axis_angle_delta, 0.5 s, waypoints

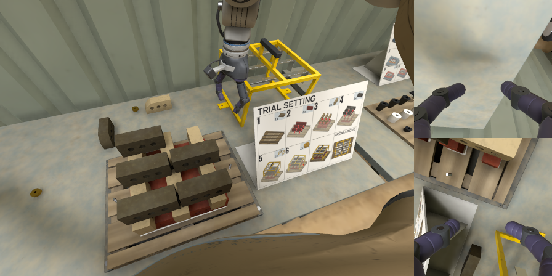R 447 -207 258, -4 1 -100, 95 30 -3, 53, tips 0 -35 146, 0 34 146. L 476 642 92, 41 10 -91, -24 97 0, 41, tips 0 29 146, 0 -29 147. Base. Camera 88 -20 614, 57 -19 -80, -31 -95 0

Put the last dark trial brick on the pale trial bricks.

right position: 2.9 -0.3 -4.6; rotation: -0.46 0.00 -0.89 10.3; gripper: 5.3; thumb: 0.0 0.0 0.0; index: 0.0 0.1 0.0
left position: 0.0 0.0 0.0; gripper: 4.1; thumb: 0.0 0.0 0.0; index: 0.0 0.0 0.0
base: 0.0 0.0 0.0
